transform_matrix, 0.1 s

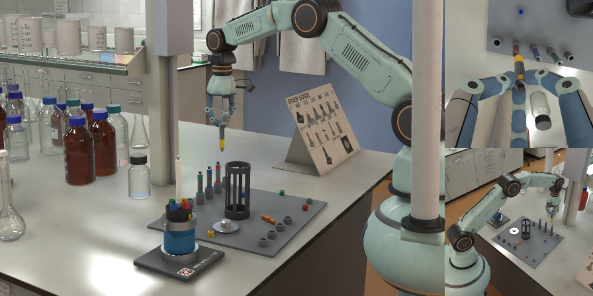R 625 -137 1042, 0 0 -100, 24 97 0, 9, tips 0 -11 146, 12 7 146, -11 6 146. Base. Camera -303 1311 1446, 52 -81 -27, -84 -54 1
matrix: -0.971 0.240 0.002 0.625 0.240 0.971 -0.003 -0.137 -0.003 -0.002 -1.000 1.042; gripper: 0.009; thumb: 0.000 -0.011 0.146; index: 0.012 0.007 0.146; middle: -0.011 0.006 0.146
base: 0.000 0.000 0.000

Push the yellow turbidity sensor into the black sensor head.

matrix: -0.974 0.225 -0.008 0.608 0.225 0.974 0.000 -0.092 0.008 -0.001 -1.000 1.064; gripper: 0.010; thumb: 0.000 0.008 0.134; index: -0.013 -0.007 0.128; middle: 0.014 -0.008 0.127
